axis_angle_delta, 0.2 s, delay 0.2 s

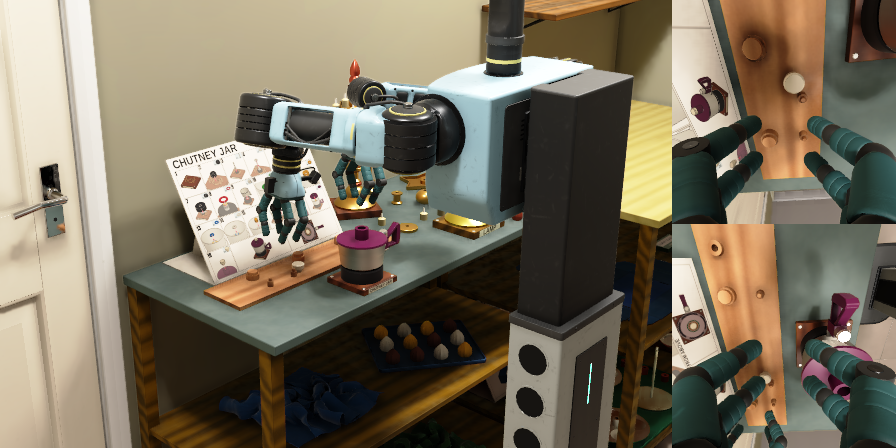R 456 -67 158, 0 12 -99, -100 5 1, 36, tips 19 -26 131, 19 26 131, -19 25 131, -19 -25 131. L 520 102 105, 2 12 -99, -99 11 0, 38, tips 18 27 131, 19 -27 131, -19 -27 131, -19 27 131. Base. Camera -919 1446 887, 64 -67 -36, -73 -69 -1

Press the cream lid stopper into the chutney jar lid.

right position: 4.5 -5.4 -2.8; rotation: -1.00 -0.01 0.00 6.8; gripper: 3.6; thumb: 0.0 0.0 0.0; index: 0.0 0.0 0.0; middle: 0.0 0.0 0.0; ring: 0.0 0.0 0.0
left position: -1.7 -1.1 -4.4; rotation: 0.70 -0.07 0.71 5.6; gripper: 3.8; thumb: 0.0 0.0 0.0; index: 0.0 0.0 0.0; middle: 0.0 0.0 0.0; ring: 0.0 0.0 0.0
base: 0.0 0.0 0.0
